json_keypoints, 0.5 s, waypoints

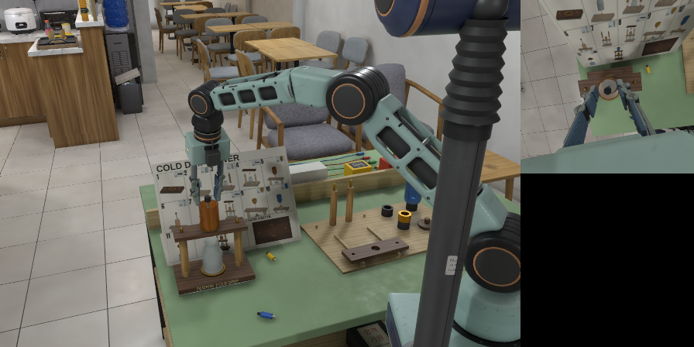R 404 572 259, 23 11 -97, 45 -89 0, 42. Base. Camera -659 359 805, 91 6 -41, 6 -100 -2
{"arm": {"points": [376.5, 558.8, 375.4, 390.2, 600.2, 259.3, 417.9, 544.7, 259.4]}, "base": [0.0, 0.0, 0.000]}

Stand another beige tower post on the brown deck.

{"arm": {"points": [370.0, 543.7, 430.7, 381.1, 589.7, 314.7, 413.9, 525.5, 314.8]}, "base": [-0.1, -0.1, 0.000]}
